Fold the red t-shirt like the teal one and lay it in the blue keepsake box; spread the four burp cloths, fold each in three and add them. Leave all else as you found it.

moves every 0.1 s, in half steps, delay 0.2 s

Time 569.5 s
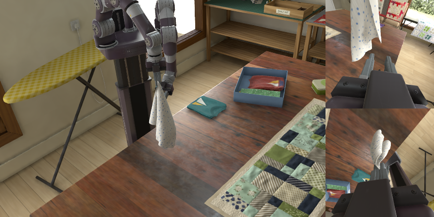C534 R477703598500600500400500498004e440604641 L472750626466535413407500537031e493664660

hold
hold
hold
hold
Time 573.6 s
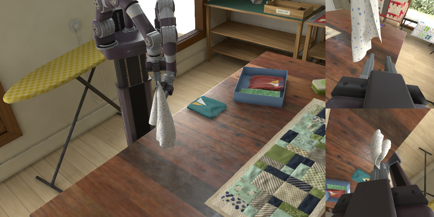C534 R477703598500600500400500498004e440604641 L471750624465533412407500537031e492664660

L471500456489494505500
L478502461
L483504468
L488504473
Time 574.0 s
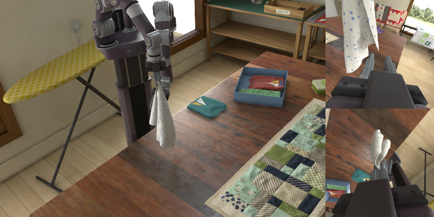C534 R476703598500600500400500498004e440604641 L465750613467526409406500534031e484668659

L490504474
L491504475
L491504475
L490504478
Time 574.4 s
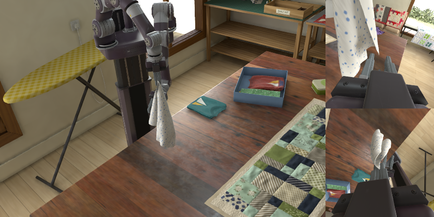C534 R477703598500600500400500498004e440604641 L463752607467526409406500534031e482669658

L489502476500500500497
L491504480
L493504479
L493504479
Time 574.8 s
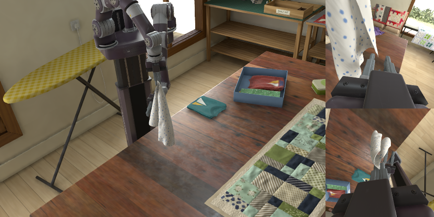C534 R477703598500600500400500498004e440604641 L461753602467526409406499534028e481669658

L493504484
L496502491
hold
hold
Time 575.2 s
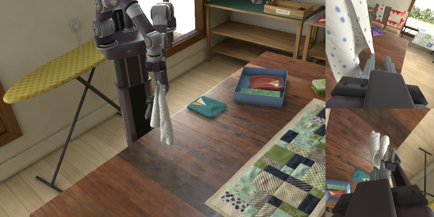C534 R477703598500600500400500498004e440604641 L460754598467526409406500534028e479671657

L499498503
hold
hold
hold
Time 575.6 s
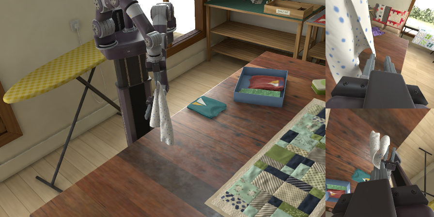C534 R477703598500600500400500498004e440604641 L460754598467526409406500534028e479671657

hold
hold
hold
hold
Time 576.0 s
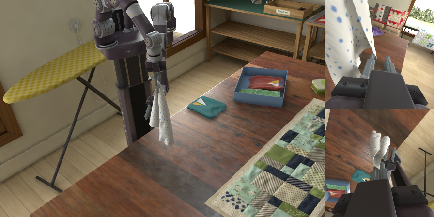C534 R477703598500600500400500498004e440604641 L460754598467526409406500534028e479671657

hold
hold
hold
hold
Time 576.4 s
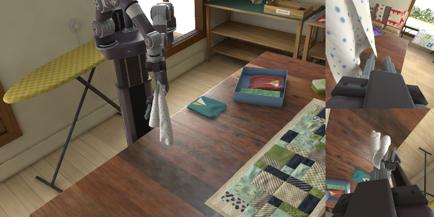C534 R477703598500600500400500498004e440604641 L460754598467526409406500534028e479671657

hold
hold
hold
hold
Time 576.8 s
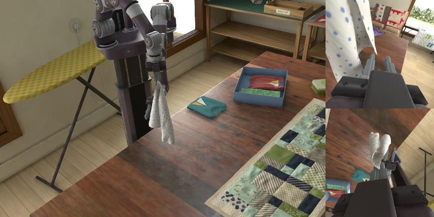C534 R477703598500600500400500498004e440604641 L460754598467526409406500534028e479671657

hold
hold
hold
hold
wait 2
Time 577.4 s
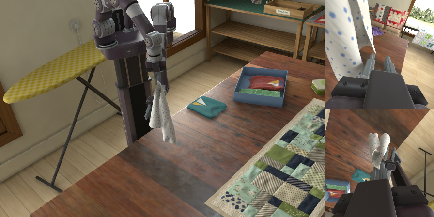C534 R477703598500600500400500498004e440604641 L460754598467526409406500534028e479671657

hold
hold
hold
hold
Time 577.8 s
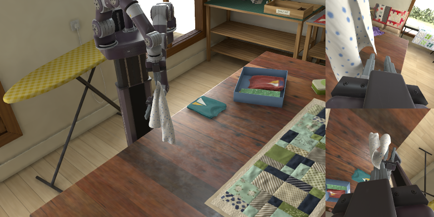C534 R477703598500600500400500498004e440604641 L460754598467526409406500534028e479671657

hold
hold
L498498505499490498503
L497496508499480498504
L497496508500476500500
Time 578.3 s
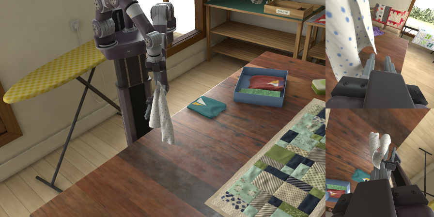C534 R477703598500600500400500498004e440604641 L460754598468526409406500533029e478671658

R499498503 L498496505500476500500
L499496503500476500500
L500498500500476500504
L502498499500476500500
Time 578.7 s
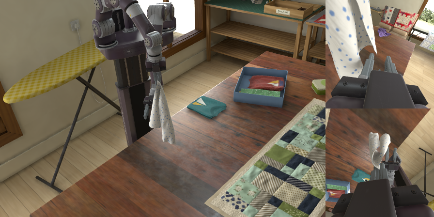C534 R476703598500600500400500498004e440604641 L459753599484526405401500517032e469670660

L502498499500476500500
L499498498500482500500
L498500495500488500500
L499500487499492498500
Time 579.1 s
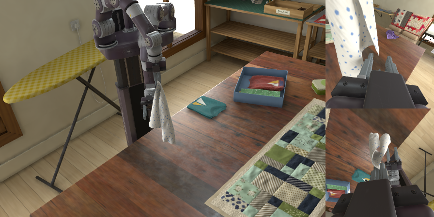C534 R477703598500600500400500498004e440604641 L459753598500526404400500500036e461671662

L502502484500494500500
L504502480500494500500
L505500476500492500497
L504502474500492500500
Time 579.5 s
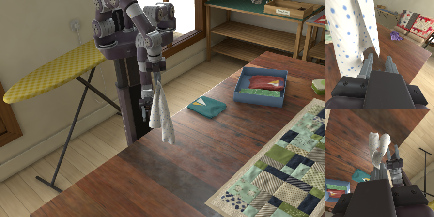C534 R477703598500600500400500498004e440604641 L459754595505526404400500495036e460672662

L504502474500494500500
L502502484500496500500
hold
hold
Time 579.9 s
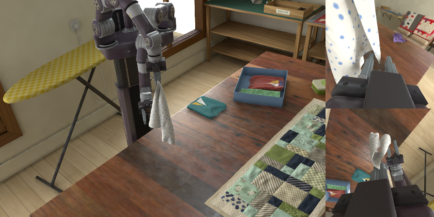C534 R477703598500600500400500498004e440604641 L460755589510526404401500490033e460674661

hold
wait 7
L499502498500500500495
L498508496500500500485
L498508496
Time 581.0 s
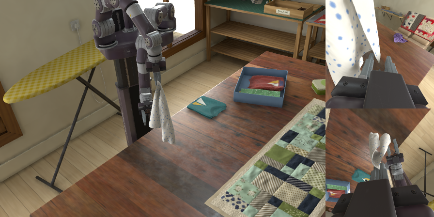C534 R477703598500600500400500498004e440604641 L460755588510526404401500489033e460674661

L498506496
hold
hold
hold
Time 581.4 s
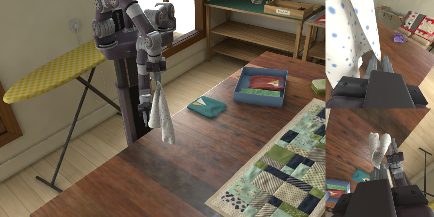C534 R477703598500600500400500498004e440604641 L459757587510526404401500489018e460676661

L501498502500500500491
hold
hold
hold
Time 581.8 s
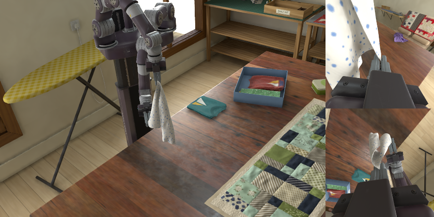C534 R477703598500600500400500498004e440604641 L460757587510526404401500489008e461676661

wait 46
L499498503498500501495
hold
hold
hold
hold
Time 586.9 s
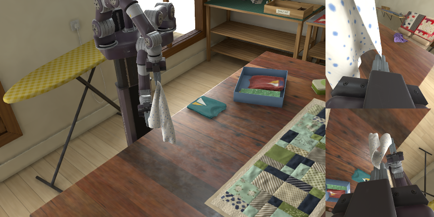C534 R477703598500600500400500498004e440604641 L459757587510526404401500489002e460677661

hold
hold
hold
hold
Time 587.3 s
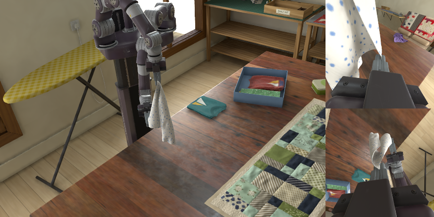C534 R477703598500600500400500498004e440604641 L459757587510526404401500489002e460677661

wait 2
R501498502500502500500 L501498506502502499500
R503498501501506497500 L497494519506506499500
R505498498500512496500 L495492533511512500500
R505498496500516496500 L494490540511516500500
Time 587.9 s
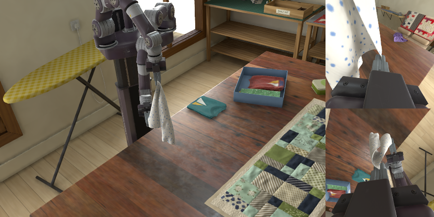C534 R477703598500600500400500499004e440604640 L459757588509528404400500491002e461675661

R503498497500516496500 L495490542513518501500
R503500497500516496500 L498488540513518501500
R503500497498516496500 L503486540513516501500
R501500497498516496500 L508484538513516499500
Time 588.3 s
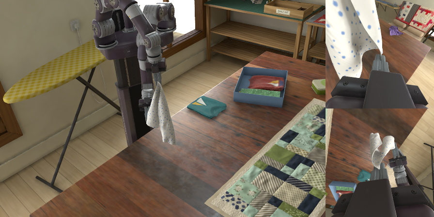C534 R477704597504600500401504511004e439604639 L458755596497537407400501503002e463666660

R499498498500514496500 L512482536513516499500
R497498499502516495500 L516482535513516494500
R497500499504518494500 L520482535514512487500
R495500498504518494500 L525480537517510484500
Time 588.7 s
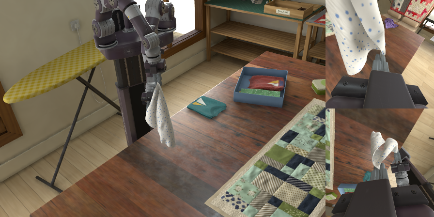C534 R477704596506600500402506520004e439604639 L460752603489544411401501513002e466659659

R492500497504518494500 L527476536517510484500
R490500498501518493500 L528474538516510482500
R490500498503518492500 L531472539516510482500
R490500498504518494500 L533470540514510483500
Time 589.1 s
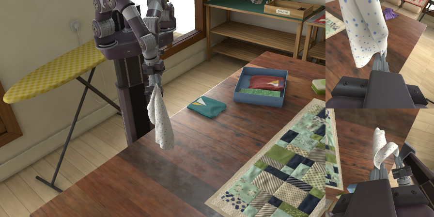C534 R476704594511599502406510534004e437604638 L465748611488556418403510521002e471649658

R493500499504520494500 L536468541516510482500
R496502502504520494500e495502498 L537466543516510482500e528440503
R495502502504518494500 L539464542516510482500
R494502507504518494500 L542464534519510478500
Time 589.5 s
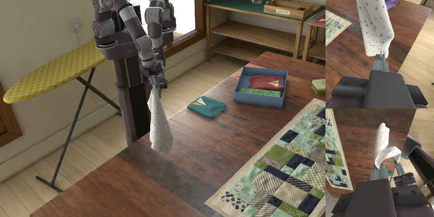C534 R475705594516599503413513548004e434604637 L473741620490567427407520531002e478633660

R495502509505518491500 L547462527522512475500
R494502511507518490500 L549460522523514474500
R490502513507516490500 L548462520523516474500
R491504515507516492500 L547464516524516476500
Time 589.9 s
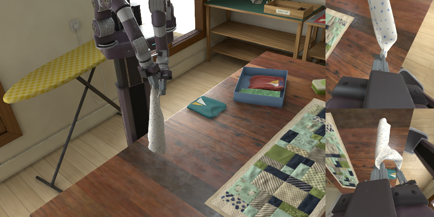C534 R474706595521598504420515558004e433604637 L481734626495577436413528541002e482623662

R489506516507518492500 L544464515526516480500
R489504516507518490500 L543466513525516482500
R488504516507518490500 L543468513524518485500
R489504516507518492500 L542468510525518487500
